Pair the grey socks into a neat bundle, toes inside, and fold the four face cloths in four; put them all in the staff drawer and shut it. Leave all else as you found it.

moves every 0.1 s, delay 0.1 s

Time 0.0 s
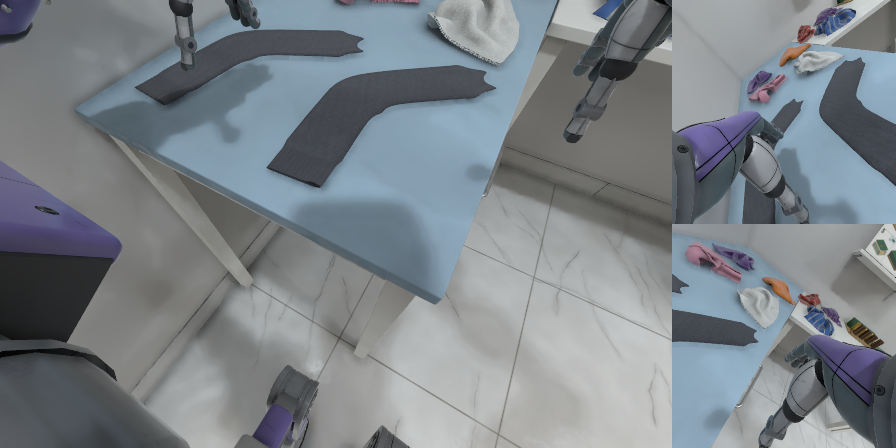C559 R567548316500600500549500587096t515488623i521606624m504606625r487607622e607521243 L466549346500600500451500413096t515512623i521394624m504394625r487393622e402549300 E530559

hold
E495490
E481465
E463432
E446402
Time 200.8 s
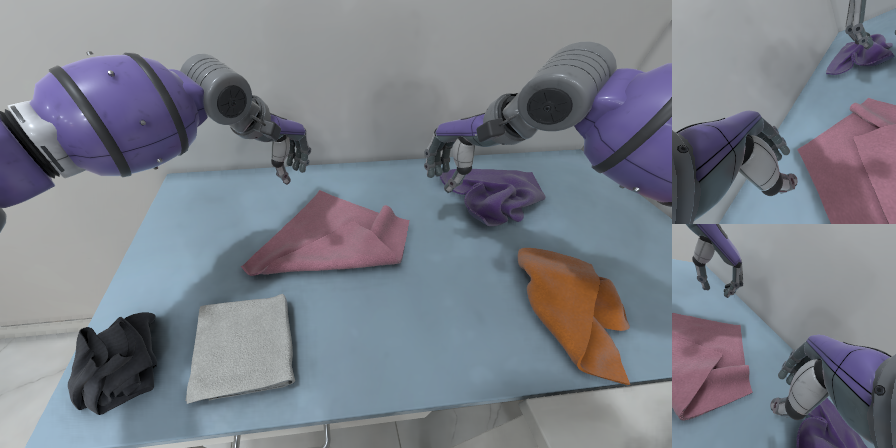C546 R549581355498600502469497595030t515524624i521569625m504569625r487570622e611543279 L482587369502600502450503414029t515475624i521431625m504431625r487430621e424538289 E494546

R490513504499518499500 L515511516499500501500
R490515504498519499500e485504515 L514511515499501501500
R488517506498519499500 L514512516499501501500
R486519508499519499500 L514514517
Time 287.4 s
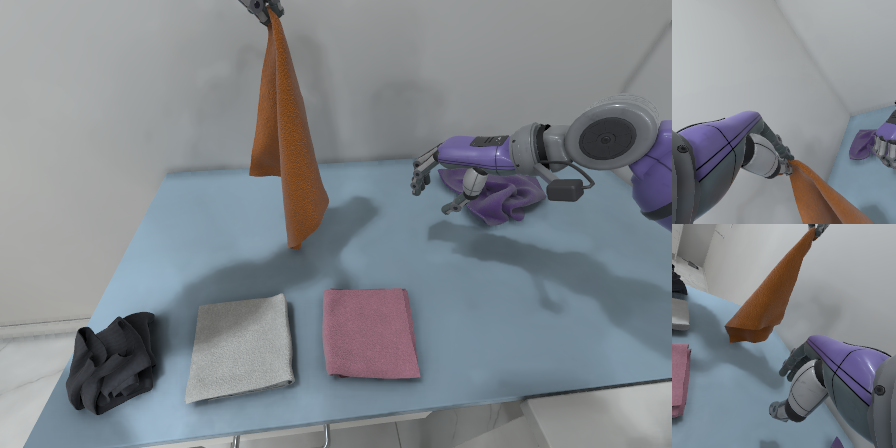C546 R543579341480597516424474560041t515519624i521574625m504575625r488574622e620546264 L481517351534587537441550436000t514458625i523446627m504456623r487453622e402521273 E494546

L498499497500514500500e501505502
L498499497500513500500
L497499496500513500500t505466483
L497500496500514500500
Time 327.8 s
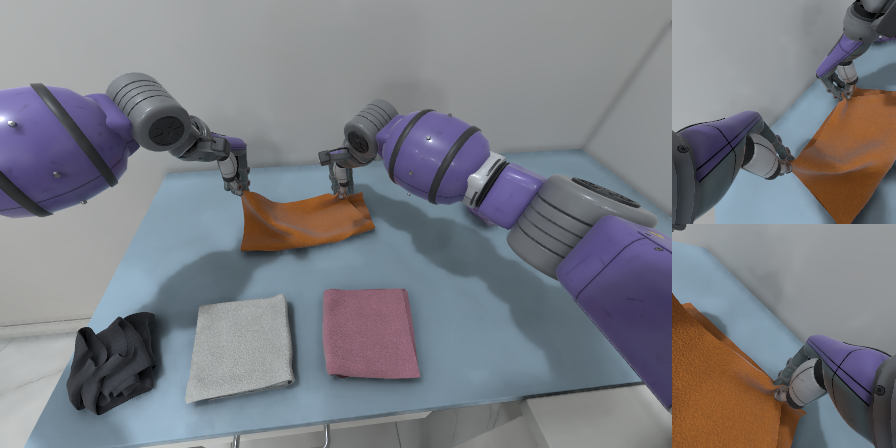C546 R504605376501600497464504593000t515538624i522552626m504550625r487547622e566556302 L455589358500600500480500402000t514456624i522448626m504457623r487453622e403542275 E494546

R504487495500502500500
R505487494500502500500
R506488493
R506490493500501500500
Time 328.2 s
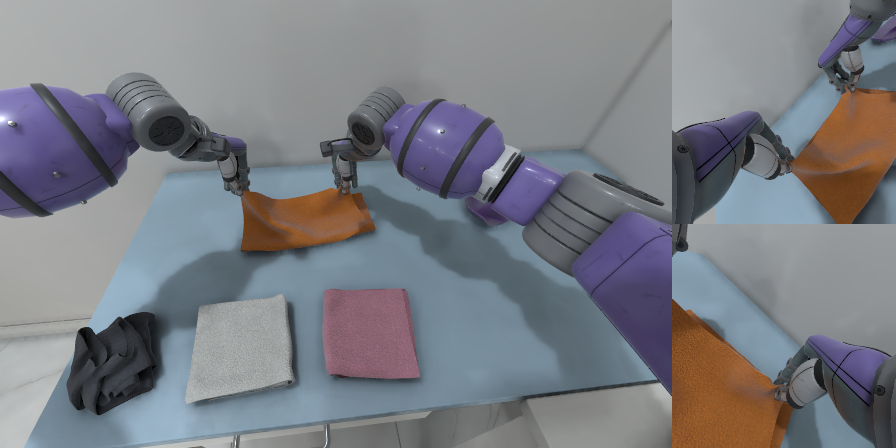C546 R507599373501600497467503594000t515538624i522552626m504550625r487547622e570555301 L455589358500600500480500402000t514456624i522448626m504457623r487453622e403542275 E494546

R505492494500501500500
R504494495
R503495496499501500500
hold
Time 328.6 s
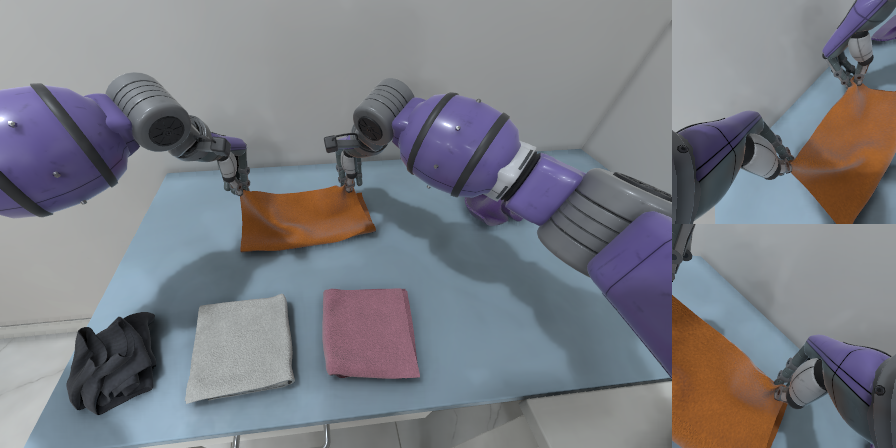C546 R509596371501600497468503595000t515538624i522552626m504550625r487547622e573554301 L455589358500600500480500402000t514456624i522448626m504457623r487453622e403542275 E494546

hold
hold
R501498498 L500500499500499500500
R503496496 L501500498500497500500
R506494493501500500500 L501499496500496500500
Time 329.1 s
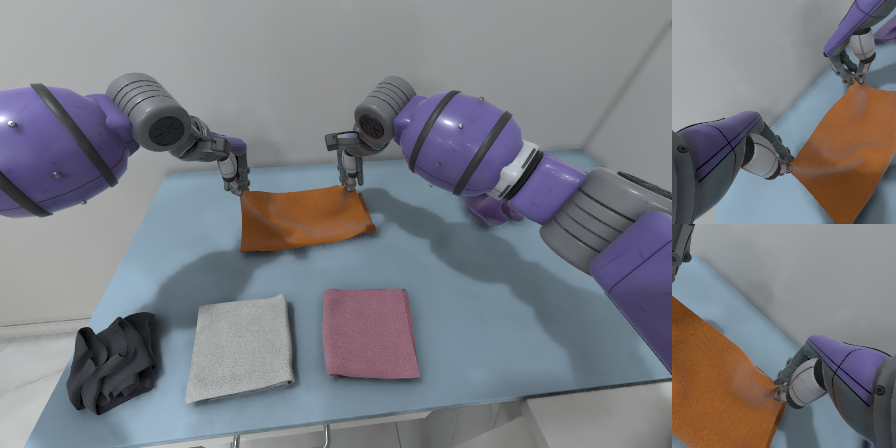C546 R509595370501600496468504595000t515538624i522552626m504550625r487547622e574554300 L455589358500600500481500402000t514456624i522448626m504457623r487453622e403542275 E494546

R507492491501500501500 L501499495500495500500
R508490489501501501500 L501499493500493500500
R508490486 L502499491500492500500
R508491485501501500500e516495495 L502498490500492500500
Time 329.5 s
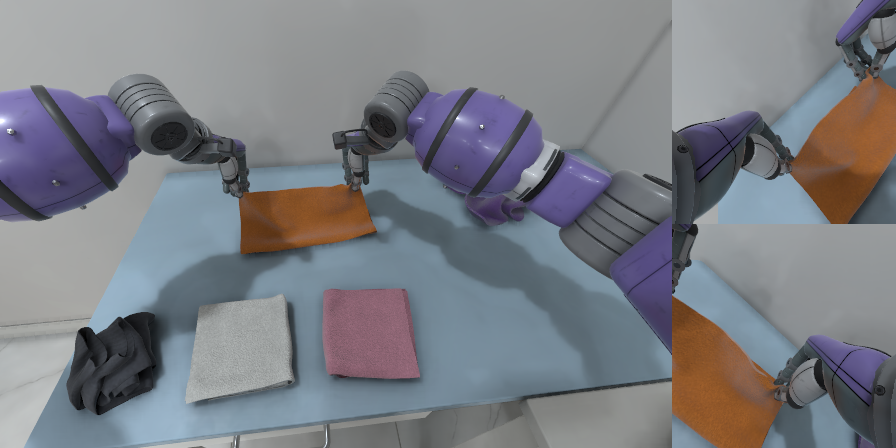C546 R512592366500600498469502595000t515539624i522552626m504550625r487547622e580554298 L456589355500600500490500401000t514456624i522448626m504457623r487453622e402542274 E494546

R508491485 L502498489500492500500
R507492485501500500500 L502498488500493501500
R506493484501500501500 L502498487500495501500
R506495483501500501500 L502497486501497500500
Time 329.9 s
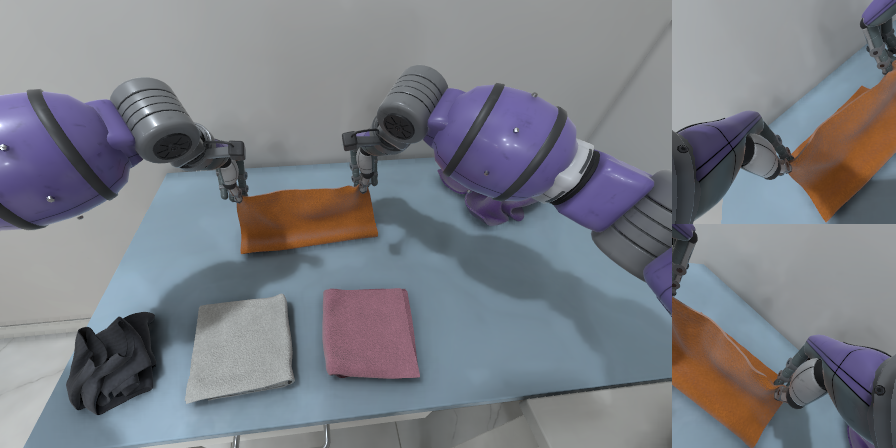C546 R515588360500600500470500595000t515539624i522552626m504550625r487547622e587552296 L457588350500600500501500400000t514456624i523448626m504457623r487453622e401542273 E494546

R506495483501500500500 L503496484
R505495483502500500500 L503496482502500500500
R505495482 L503496481502500500500
R505497483501500501500 L502496482501500500500e493496493
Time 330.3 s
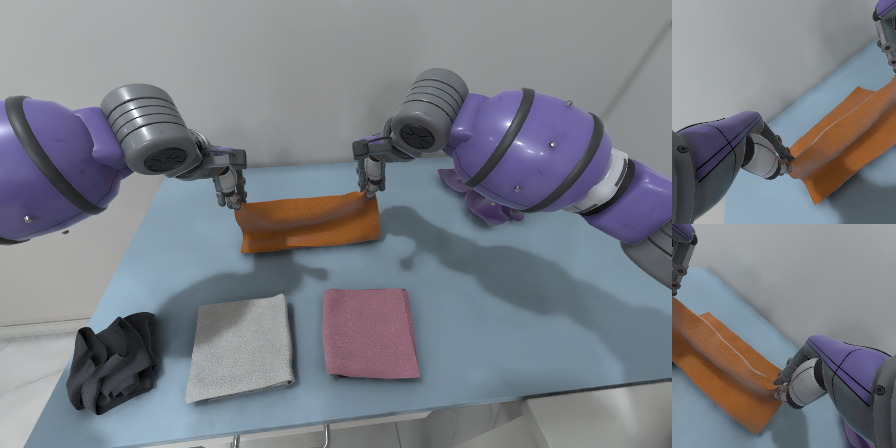C546 R518586352499600503470497595000t515539624i522552626m504550625r487547622e592553292 L458586343500600503502503400000t514456624i523448626m504457623r487453622e398542269 E494546

R504498486501500501500 L502497484501500500500e494495494
R503498489501500500500 L501498488
R501498492 L501497492501500500500
L501498496
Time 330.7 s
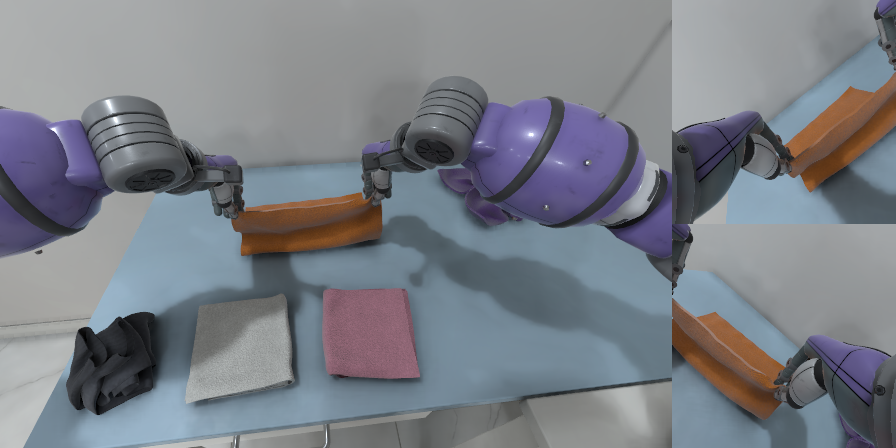C546 R519584347498600505470495595000t515539624i522552626m504550625r487547622e596553290 L459585337500600505502505400000t514456624i523448626m504457623r487453622e396541267 E494546

hold
R500501500
hold
hold
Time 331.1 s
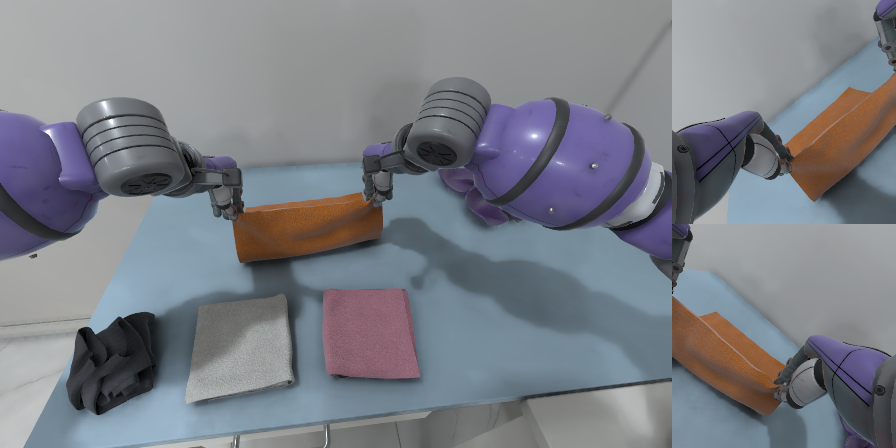C546 R519585346499600505470495595000t515539624i522552626m504550625r487547622e596553290 L459584336500600505502505400000t514456624i523448626m504457623r487453622e396541267 E494546

hold
hold
hold
hold
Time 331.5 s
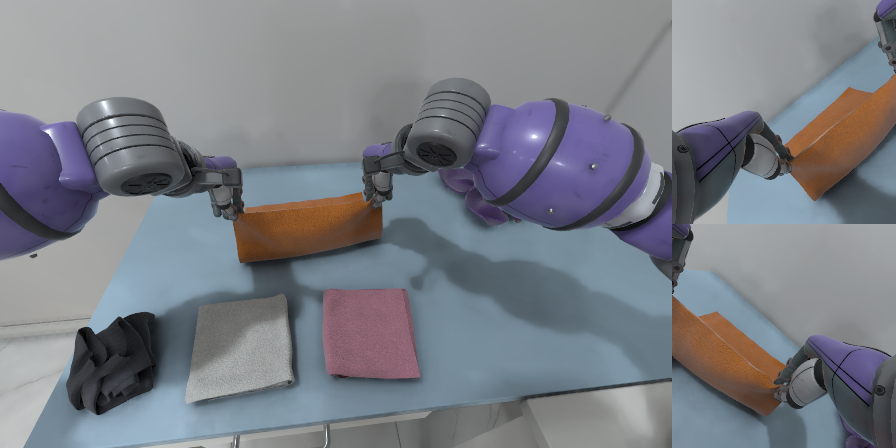C546 R519585346499600505470495595000t515539624i522552626m504550625r487547622e596553290 L459584336500600505502505400000t514456624i523448626m504457623r487453622e396541267 E494546

hold
hold
hold
hold
R500500503 L499500503499500500500
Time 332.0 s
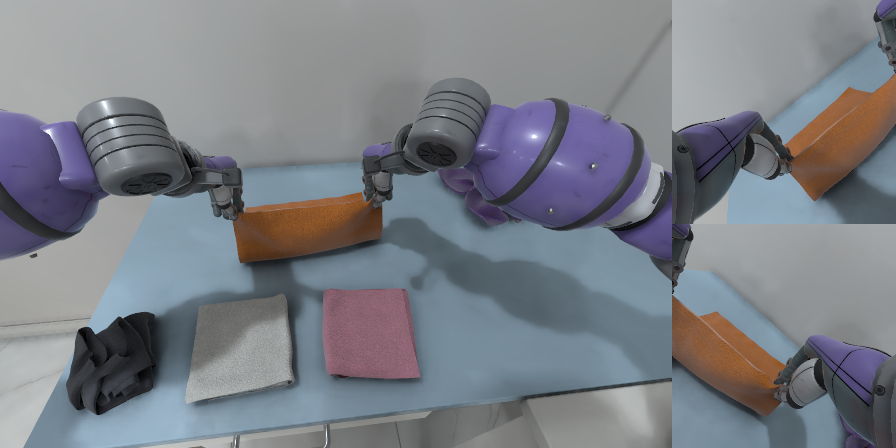C546 R519585346499600505470495595000t515539624i522552626m504550625r487547622e596553290 L459584336500600505502505400000t514456624i523448626m504457623r487453622e396541267 E494546

R499500507499500500500 L499501506498500500500
R498501511498501500500 L499501510497500500500
R498502514497501499500 L499502513497501500500
R497504516496501499500 L498503516496501500500
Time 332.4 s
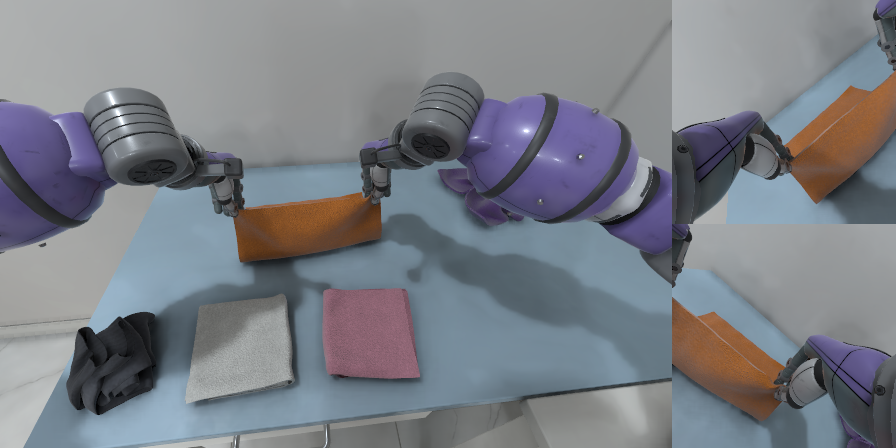C546 R519585350499600502471498596000t515539624i522552626m504550625r487547622e593553292 L459585340500600502502502400000t514456624i523448626m504457623r487453622e398540269 E494546

R497505518496501499500 L497504517496500500500
R497506519496500499500 L497505518495500500500
R497506518496500498500e486495509 L497506518495501500500
R497507517496500498500 L498507517496501500500
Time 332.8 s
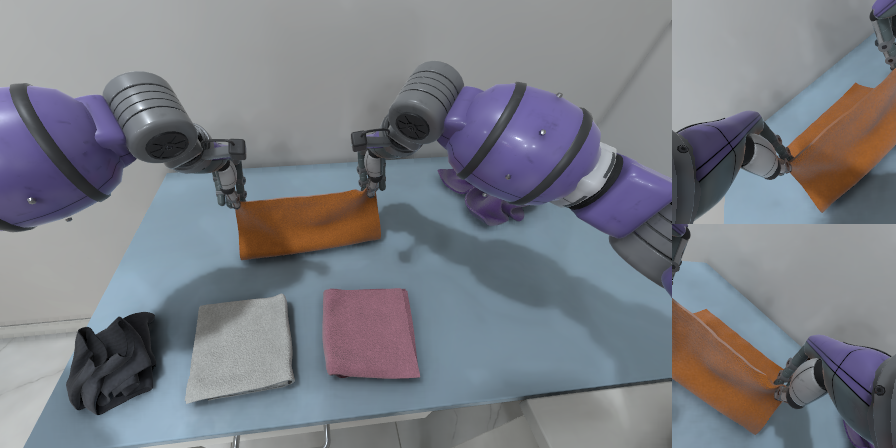C546 R517588358501600495471505596000t515539624i522552626m504550625r487547622e586552296 L457587347500600494501494400000t514456624i523448626m504457623r487453622e402541274 E494546

R497507517496500499500 L498508516496500500500
R497509516496500499500 L498510515496499500500
R498510516497500499500 L498511515497499500500
R498513515497499499500 L498512514497499500500
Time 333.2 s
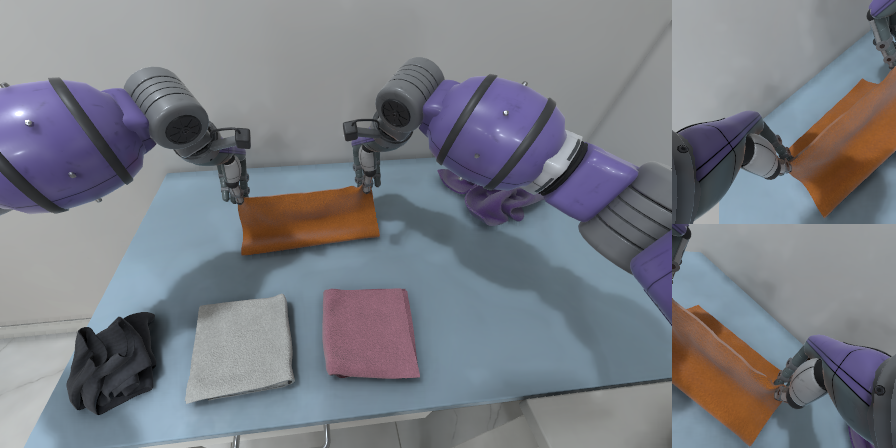C546 R516591365503599489471511595000t515539624i522552626m504550625r487547622e580551299 L456591354500599488501488401000t514456624i523448626m504457623r487453622e407542278 E494546

R498514515497499499500 L498513515496499500500
R498514514497499499500 L498514514496499500500
R498513513497499499500 L498514513497499500500
R497514513498499499500 L498514513498499500500
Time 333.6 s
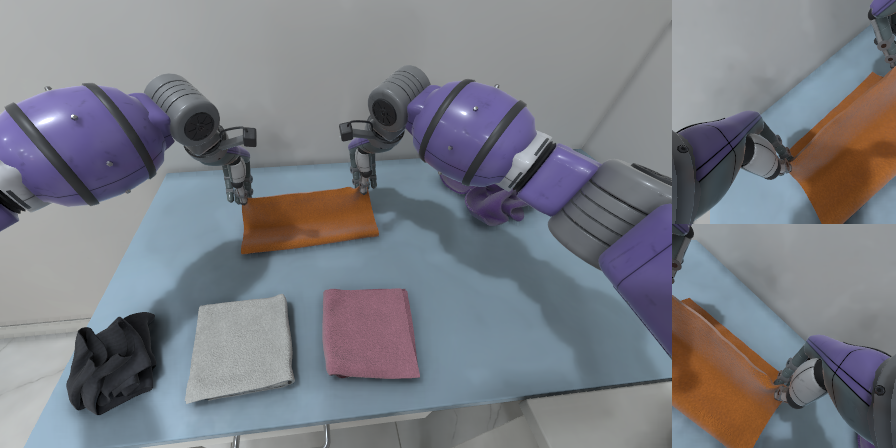C546 R515597371505599484470517594000t515539624i522552626m504550625r487547622e572552301 L455597360501598482503482402000t514456624i523448626m504457623r487453622e413544282 E494546

R497514513498499499500 L498514512498499500500
R498515512 L499515511498499501500e513502507
R498514512499499500500 L499515511499499501500
R499514510 L498514510500499500500
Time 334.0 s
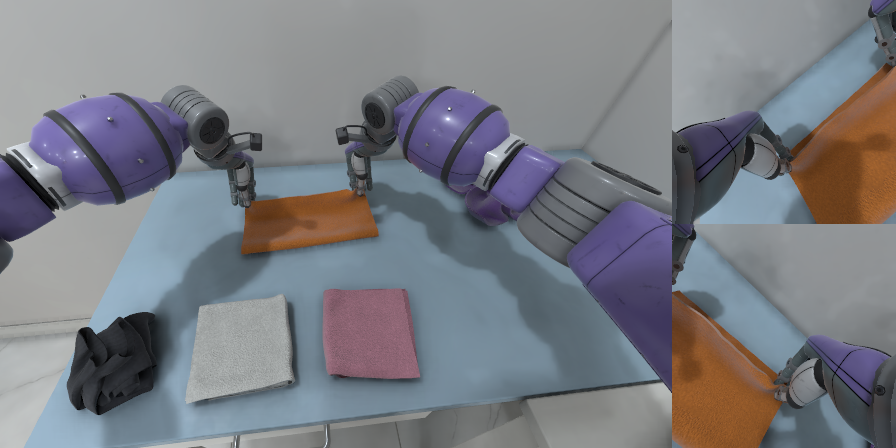C546 R514604376506598481469520593000t515539624i522552626m504550625r487547622e565553303 L455603365501598479504479402000t514456624i523448626m504457623r487453622e418546285 E494546

R499512508 L498513507500499500500
R499510506500500499500 L499509505
R500506504 L500506504
R500503502
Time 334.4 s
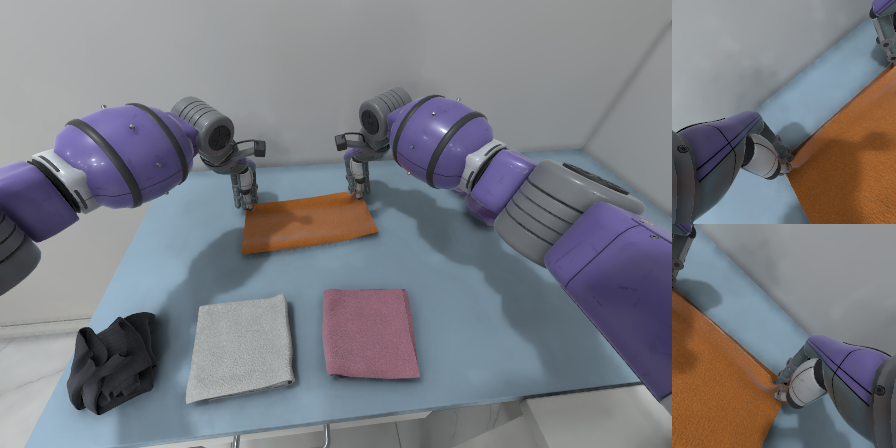C546 R514608379507598480468521593000t515539624i522552626m504550625r487547622e560554303 L454608367501598479505479402000t514456624i523448626m504457623r487453622e421548286 E494546

R500501500 L500501501
hold
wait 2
Rt503527488i497484493m501495497r500503500
Rt501510495i498499498m500504499r500511501
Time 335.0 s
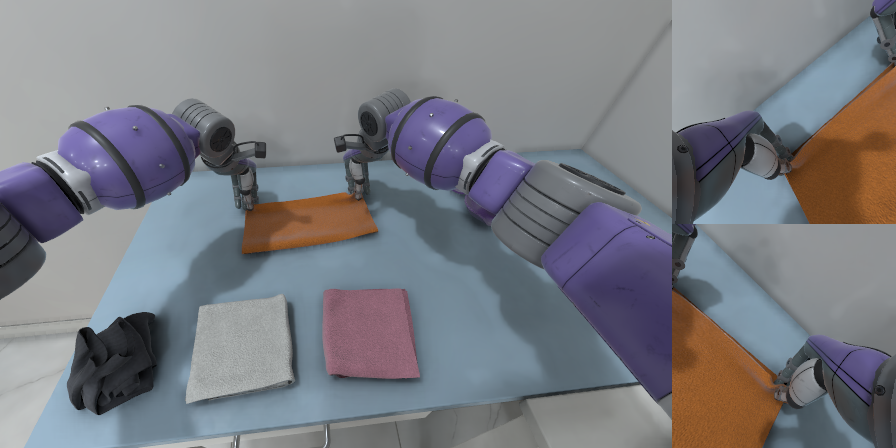C546 R514608379507598481469520593000t515539624i522552626m504550625r487547622e560554303 L454608368501598479505479402000t514456624i523448626m504457623r487453622e421548286 E494546

Rt500494499i499511500m500512500r500515501
Rt500489500i499510499m500515501r500514500
Rt500487501i500512499m500513501r500510499
Rt500492501i500507500m500506501r500505499
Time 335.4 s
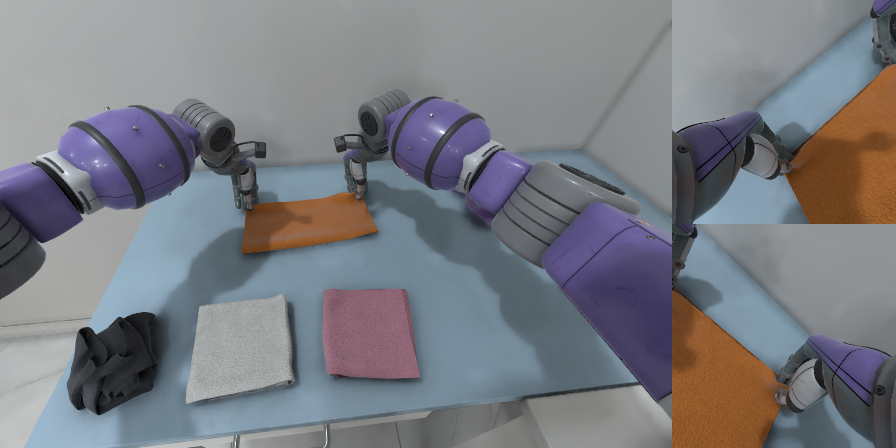C546 R514608379507598481469520593015t515532624i521562625m504563625r487563622e560554303 L454608368501598479505479402000t514456624i523448626m504457623r487453622e421548286 E494546

Rt500498500i500503500m500501500
Ri500499500m500499500
Rt500501500
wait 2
Lt501493496i498498501m500493501r501494500
Lt499510500i498494501
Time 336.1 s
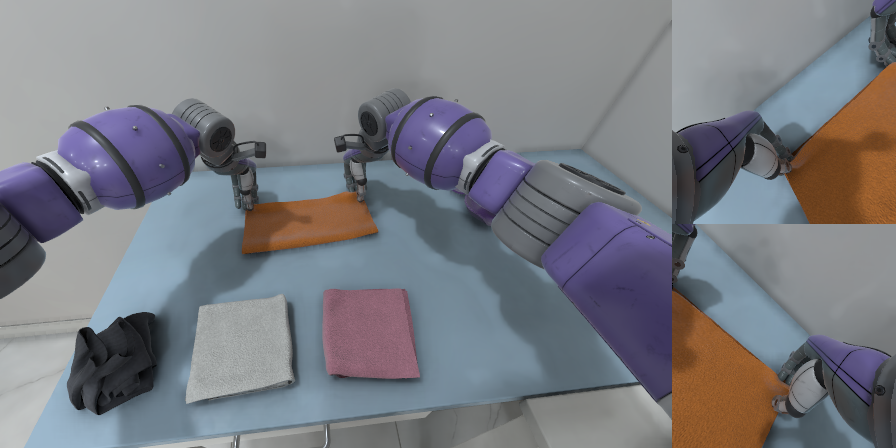C546 R514608379507598481469520593023t515528624i521565625m504566625r487566622e560554303 L454608368501598479505479402000t514456624i523448626m504456623r487453622e421548286 E494546

Lt499511500i498494501m500493500r501494500
Lt499513501i499494501m501493500r501494500
Lm501493500r501494500
Lt499505500m501493500r500493500
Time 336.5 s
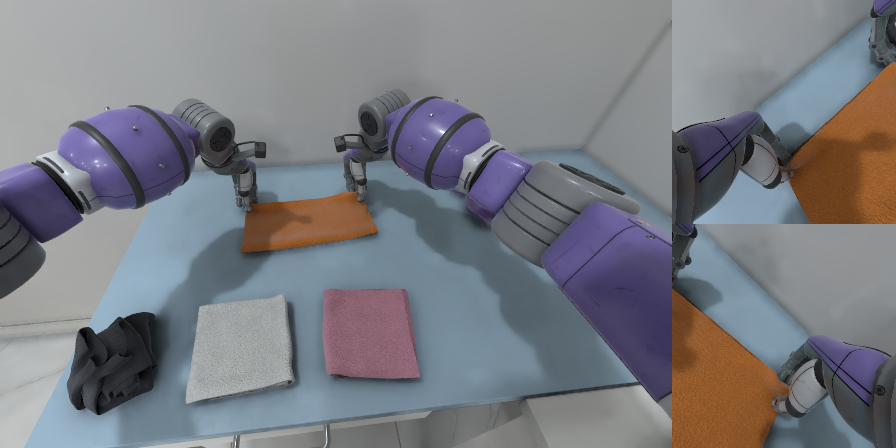C546 R514608379507598481469520593023t515528624i521565625m504566625r487566622e560554303 L454608368501598479505479402006t513467624i520444627m504448623r489445621e421548286 E494546

Li500494501m500492501r500492500
Li500494501m500491502r500492501
Li500494501m500490502r500491501
Li501494501m500490502r500490501
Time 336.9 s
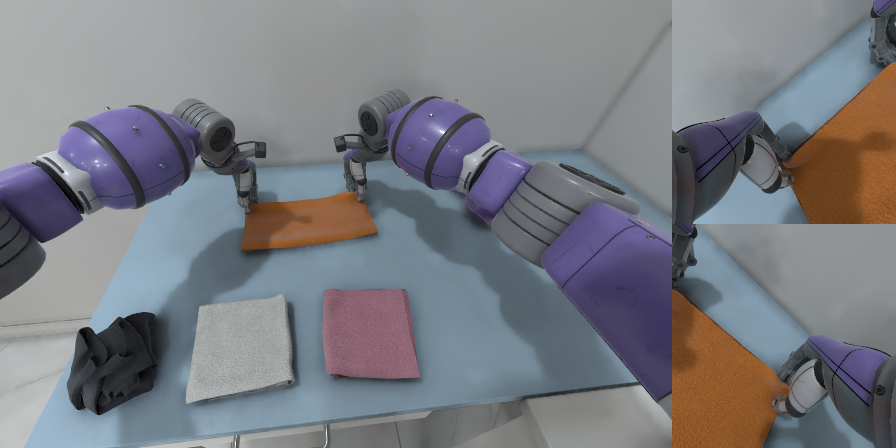C546 R514608379507598481469520593023t515528624i521565625m504566625r487566622e560554303 L454608368501598479505479402016t512471624i520440628m505439623r489435622e421548286 E494546

Li501494501m500490501r499491500
Li501494501m500490501r499491500
Li500494501m500490501r499490500
R500499501 Li500494500m500490500r500490500
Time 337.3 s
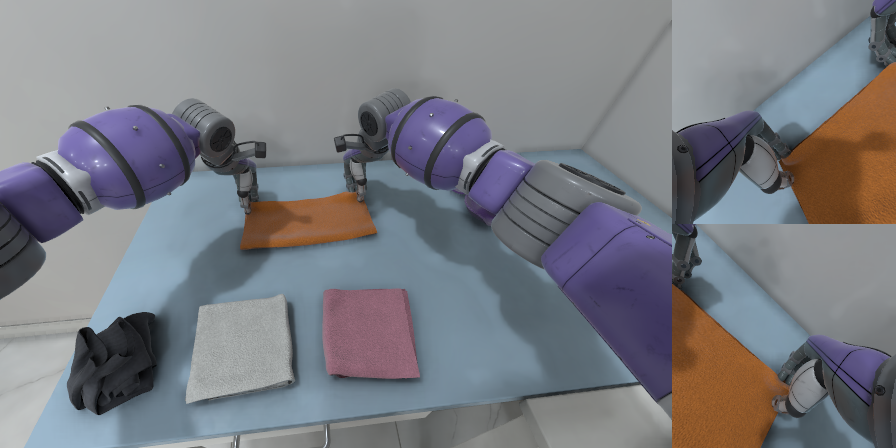C546 R514608379507598481469520593023t515528624i521565625m504566625r487566622e560554303 L454608368501598479505479402026t512471624i521434629m504427625r488423622e421548286 E494546

R500498501 L500498500i500494500m500490500r500491499
R500496501 L500496501i500494500m500491500
R500495501 L500495502
R500493502 L500494502i500494500
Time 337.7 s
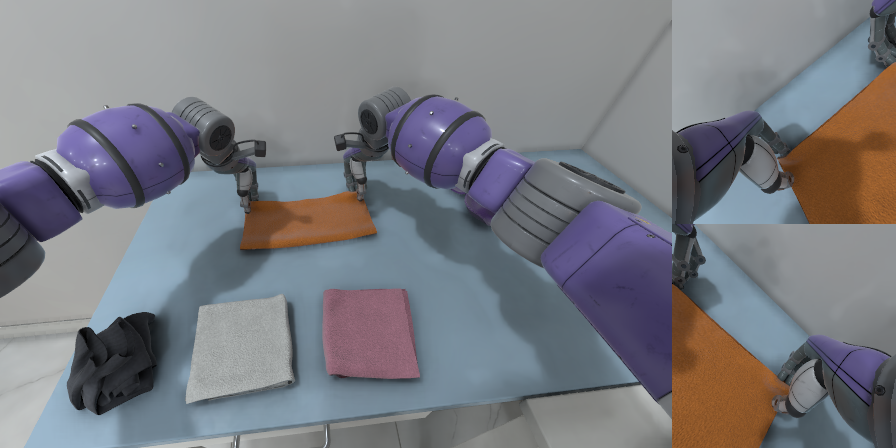C546 R514607379507598481469520593023t515528624i521565625m504566625r487566622e560553304 L454607368501598479505479402033t512471624i521432629m504415625r488413622e422547287 E494546

R499492503 L499492502i501494500
R499491503 L499492502i501494500
R500492502 L500493502i501494500
R500494502 L501494502i500494500
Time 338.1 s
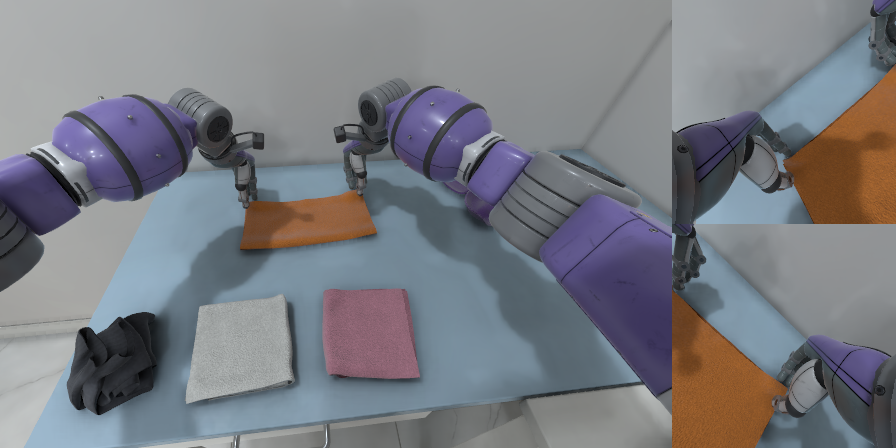C546 R514604380507598481469520593023t515528624i521565625m504566625r487566622e559551304 L454604369501598479505479402034t512471624i522430629m504413625r488413621e422546287 E494546

R500496501 L500495502i500494500
Li500494500
R500499500 Li500494500
Li500494500
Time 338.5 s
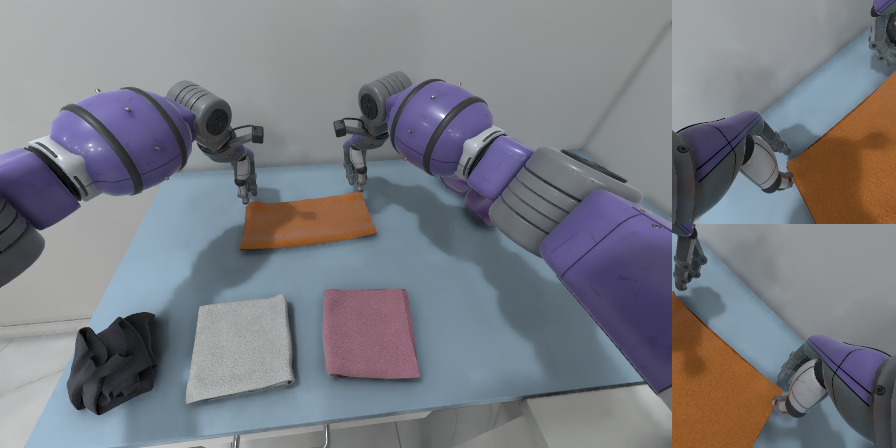C546 R514602380507598481469520593023t515528624i521565625m504566625r487566622e559550304 L454602369501598479505479402035t512471624i521428629m504413625r488413621e422545287 E494546

Li501494500
Li501494500
R500499499500499500500t500494500i500506500m500506500r500506500 L500499498500501500500t503508501i500498497m500514500r500513500
R500497497501497501500t500493500i500507500m500507500r500507500 L501497496501503500500
R501494493502495502500 L501494493502506499500r500512500
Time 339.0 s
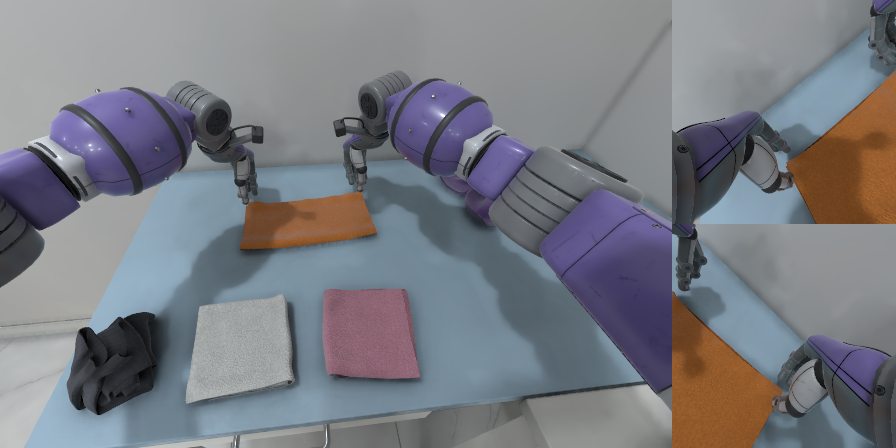C546 R514602380507598481467520592028t515525624i521568625m504569625r487569622e560551304 L454602369501598479504479402036t514475624i521426629m504421626r488419622e421545287 E494546

R501492490503493502500m500502500 L502491490503508499500t501502500i500501498
R500490487503490502500 L502489487504510499500
R500488485503489503500e524499495 L503487485504512499500
R500486484504488503500 L503486484504514498500
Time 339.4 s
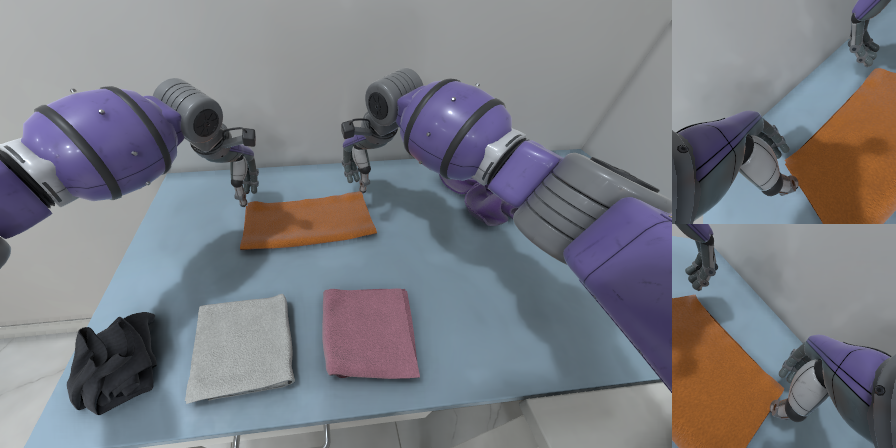C546 R514598376506599486456515588036t515521624i521572625m504572625r487573622e570552302 L455598364499599485490485402036t515478625i521427626m504427625r488427622e413545282 E494546

R500486484504488503500 L503486484505514498500
R500487483504488503500 L502487483505514498500e480495486
R500486483504487503500 L502486483505514498500
R501487485504488503500 L502486484505513499500
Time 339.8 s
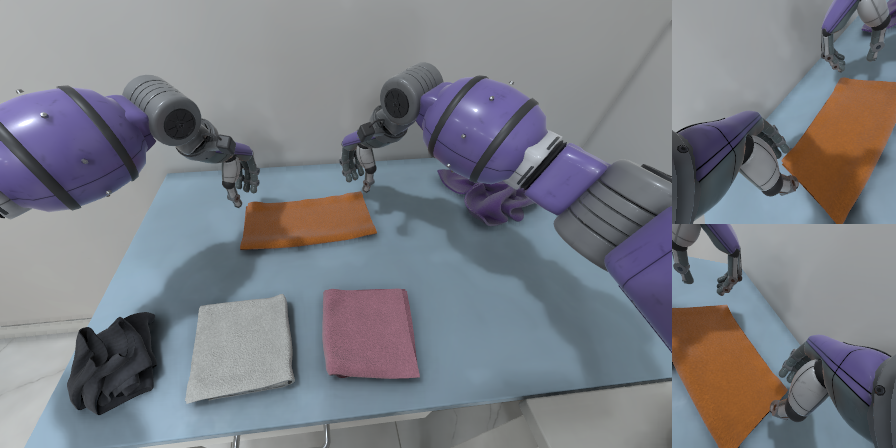C546 R514592369503600494440507580036t515521624i521572625m504572625r487573622e579552299 L456592357499600493470493405036t515478625i521427626m504427625r488427622e405543276 E494546

R501488487503490503500 L503488486504512499500
R500491489502492502500 L502492489503510499500
R500494492502494501500 L501494493502507499500
R500496495501496501500 L501496495501504499500
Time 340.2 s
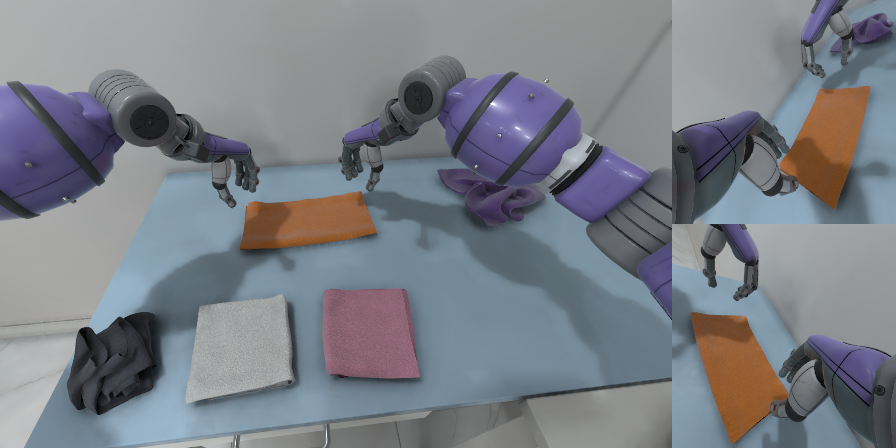C546 R514587364501600499429501571036t515521624i521572625m504572625r487573622e584552297 L457587352499600499454499411036t515478625i521427626m504427625r488427622e400543272 E494546

L500498498
R500500500
hold
hold
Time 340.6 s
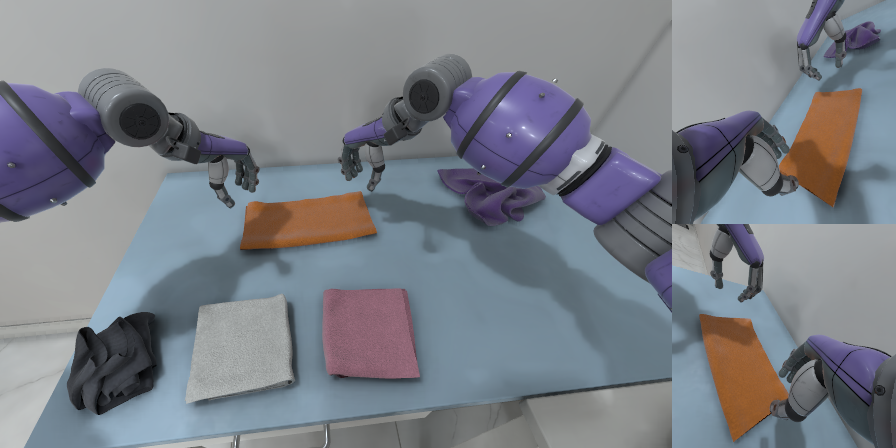C546 R514587363500600500428500569036t515521624i521572625m504572625r487573622e585552297 L457587351500600500452500412036t515478625i521427626m504427625r488427622e400543271 E494546

B504500500
B516500500
B530500500
B535500500
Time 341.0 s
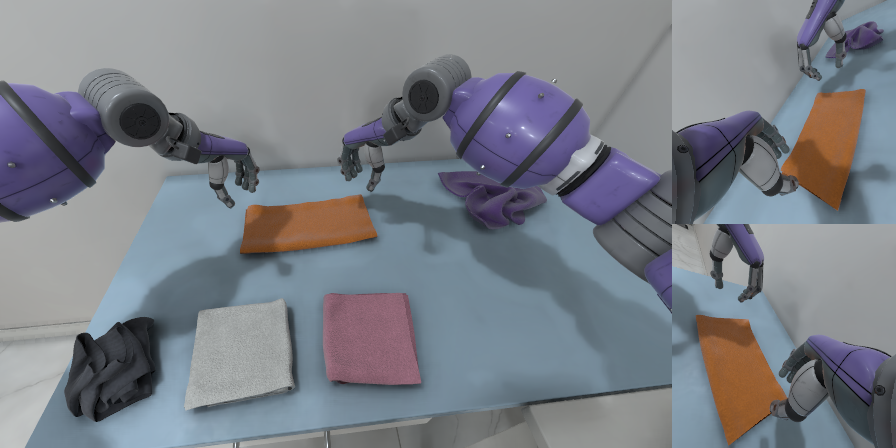C546 R514586363500600500428500569036t515521624i521572625m504572625r487573622e585552298 L457586352500600500453500412036t515478625i521427626m504427625r488427622e400543272 E494546

B529500500
R500499498
hold
hold
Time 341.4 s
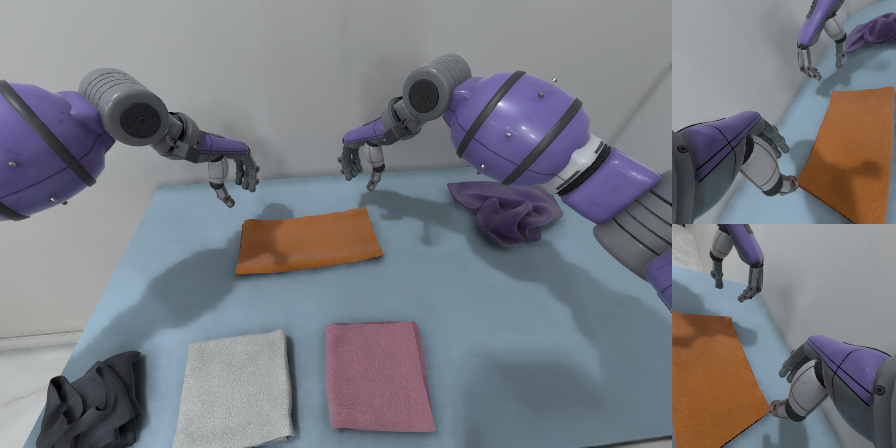C546 R514587363500600500428500569036t515521624i521572625m504572625r487573622e585552296 L457587351500600499452499412036t515478625i521427626m504427625r488427622e400542271 E494546

hold
hold
hold
hold
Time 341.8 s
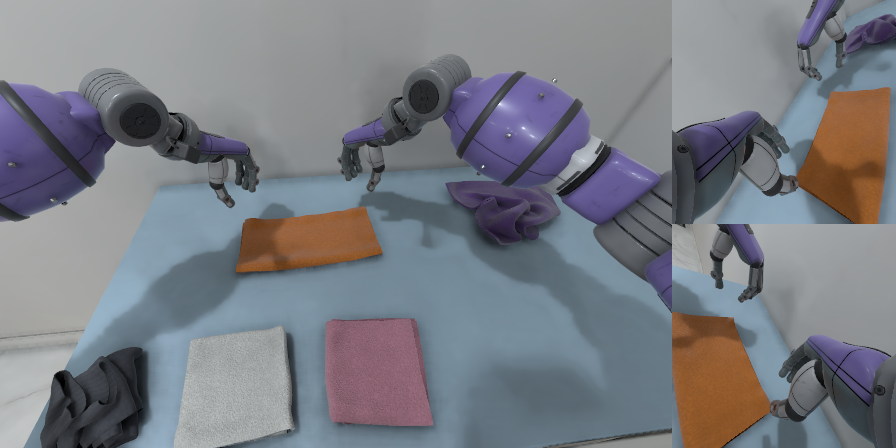C546 R514587363500600500428500569036t515521624i521572625m504572625r487573622e585552296 L457587351500600499453500412036t515478625i521427626m504427625r488427622e400542271 E494546

hold
hold
hold
R499500499500498500500 L501500496500502500500
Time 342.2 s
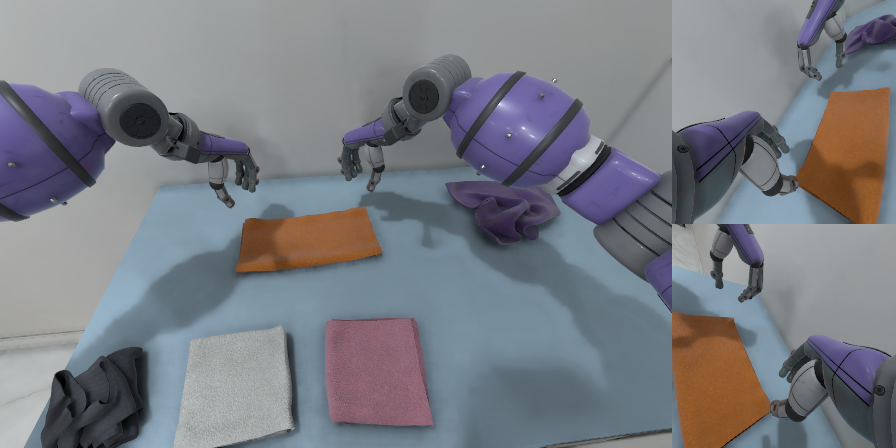C546 R514587363500600500428500569036t515521624i521572625m504572625r487573622e585552297 L457587351500600500453500412036t515478625i521427626m504427625r488427622e400542271 E494546

R498500498500495500500 L503500491500505500500
R496500497500491500500 L505500487500509500500
R493501496500488500500 L507501483500512500500
R491501496500486500500 L509501481500513500500
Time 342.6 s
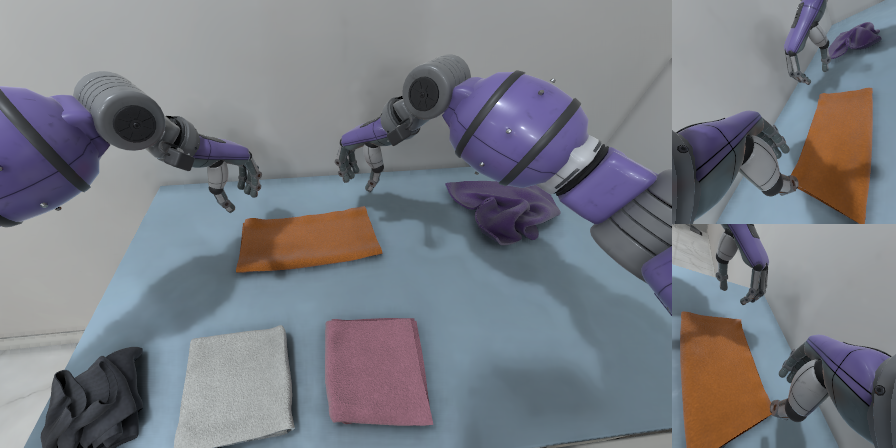C546 R512587362500600500420500560036t515521624i521572625m504572625r487573622e584553297 L459587346500600500442500418036t515478625i521427626m504427625r488427622e398543269 E494546

R488502495500484500500 L512502480500515500500
R486503495500484500500 L515503481500516500500
R484504495500484500500 L517503483500516500500
R483504495500483500500 L518504486500517499500
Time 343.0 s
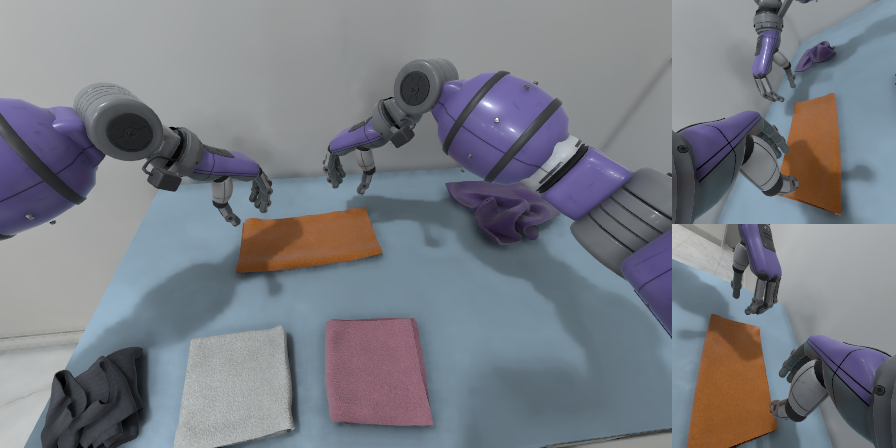C546 R506588359500600500408500539036t515521624i521572625m504572625r487573622e578553299 L466588338500600500425500434036t515478625i521427626m504427625r488427622e397544268 E494546

R482504496500483500500 L519505488499517499500
R481505496500484500500 L520506491499516500500
R479505497500484500500 L521506494500516500500
R479506497500484500500 L521506497500516500500e513503512
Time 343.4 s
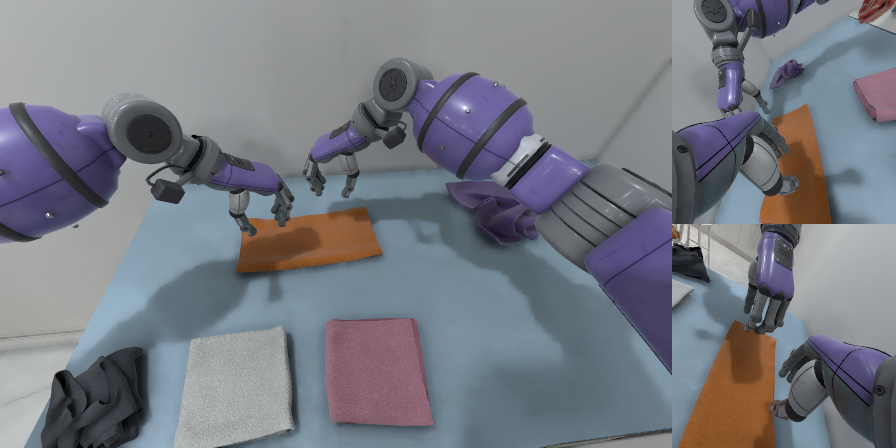C546 R498590358500600500401500514036t515521624i521572625m504572625r487573622e569553302 L474590334500600500411500455036t515478625i521427626m504427625r488427622e401547272 E494546

R477508497500483500500 L522508499500516500500e517503515
R473513497500484500500 L526513501500516500500e522506517
R471518497500485500500 L529518503500516500500
R479523498500488500500 L521523502500512500500
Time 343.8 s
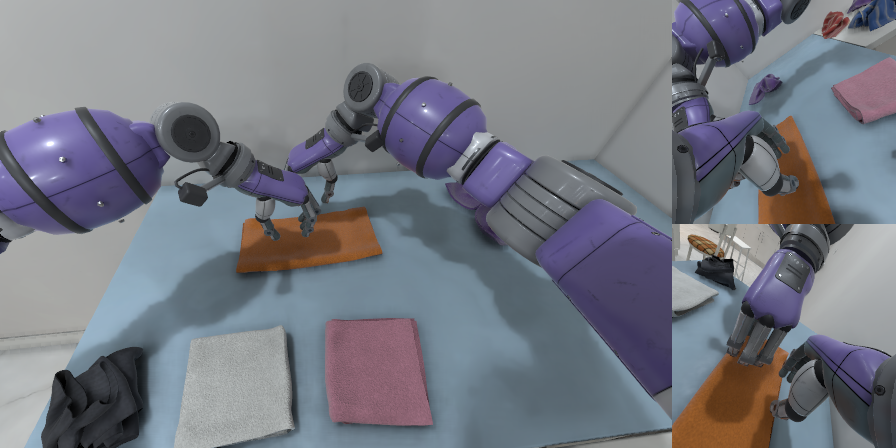C546 R487596356500600500401500490036t515521624i521572625m504572625r487573622e554553304 L486596335500600500402500478036t515478625i521427626m504427625r488427622e411550279 E494546

R491524499500494500500 L509525501500506500500
R497522499 L502522500
R500518500501499500500 L501518500
R501511501 L500510500
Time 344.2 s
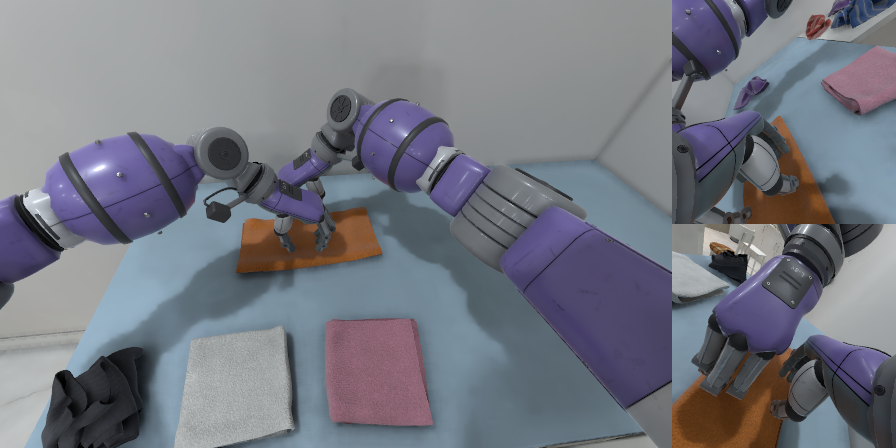C546 R484605356500600500401500484036t515521624i521572625m504572625r487573622e549556303 L488605335500600500401500484036t515478625i521427626m504427625r488427622e414555280 E494546

L500504500
R500500500
hold
L500500500
R500502500 L500502500
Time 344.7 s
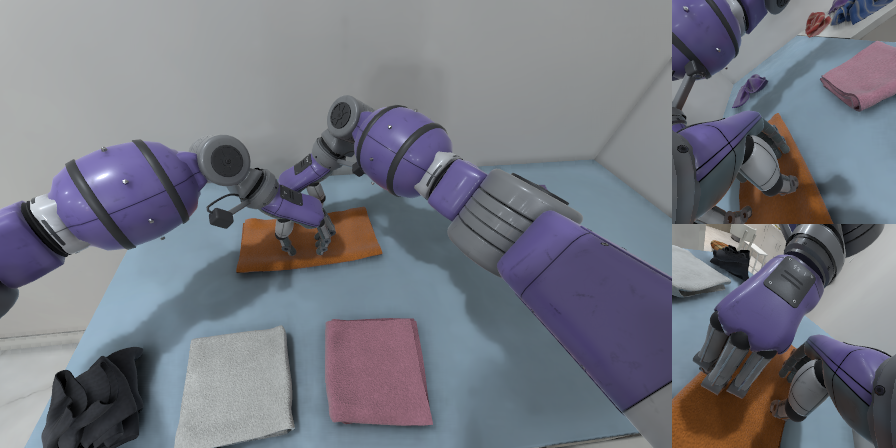C546 R484606356500600500401500484036t515521624i521572625m504572625r487573622e549556303 L488606335500600500401500483036t515478625i521427626m504427625r488427622e414555280 E494546

R500504500 L500504499
R500506499 L500505499
R500505499 L499506500
R500505500 L500506500
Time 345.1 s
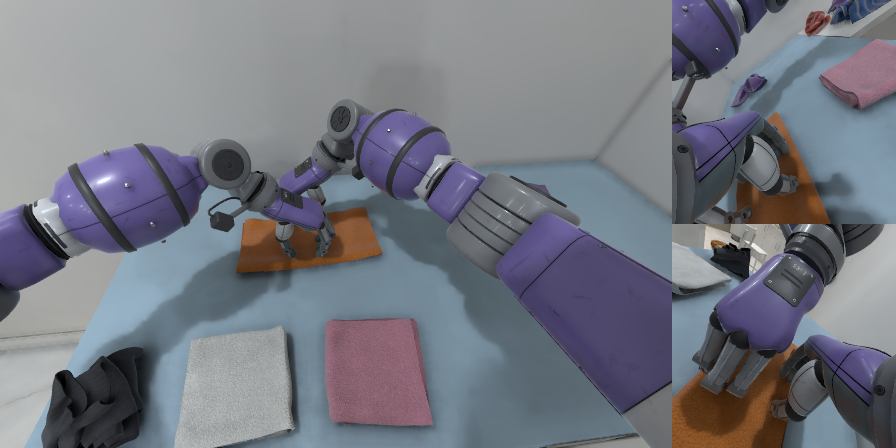C546 R484608356500600500401500484036t515521624i521572625m504572625r487573622e548557303 L488608335500600500401500483036t515478625i521427626m504427625r488427622e414556279 E494546

R500506500 L500505500
R500506500 L500505500
R500505500 L500506500
R500500500 L500500500
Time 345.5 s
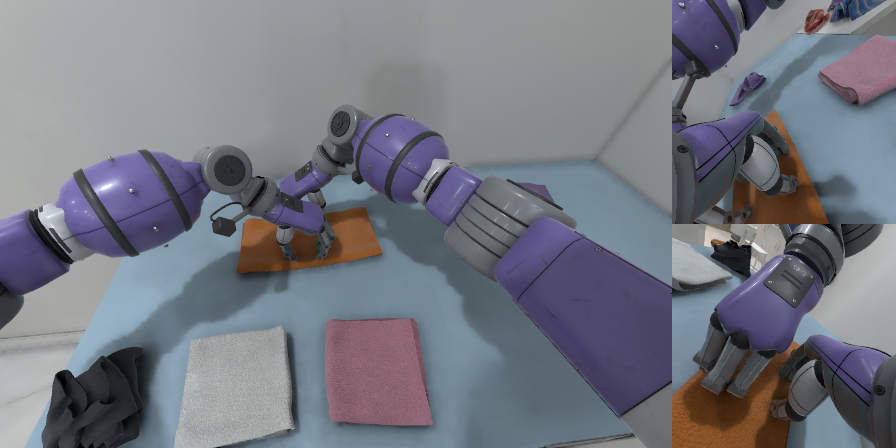C546 R484610356500600500401500484036t515521624i521572625m504572625r487573622e548558302 L488610335500600500401500483036t515478625i521428625m504428625r488427622e414557279 E494546

hold
Lm499500500
hold
Rt500500501 Lt500501500
Ri500500501
Rr500499500 Lt500499499i500501500
R500501500t500506500i500495500m500496500r500495500 L499501500t500495500i500505500m500505500r500505500
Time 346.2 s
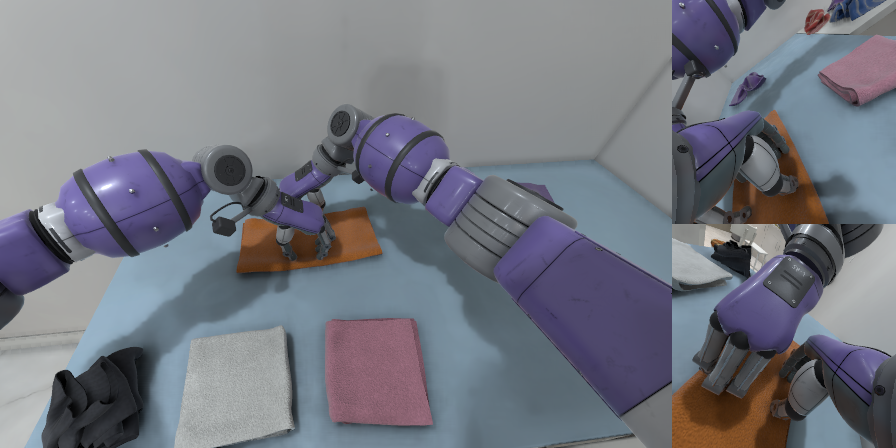C546 R484610356500600500401500484036t515522625i521572626m504572625r487573622e548558302 L488610335500600500401500483036t515479625i521428625m504428625r488427622e414557279 E494546

R500502500t500507499i500493499 L499502500
R500503500i500493499m500495500r500495500 L500502500i500505500m500505500r500505500
R500503500t500506500i500494500m500496501r500495500 L500503500t500495500i500505500m500505500r500505500
R500503500t500504500m500496500r500495500 Lt500495500i500505500m500505500r500505500
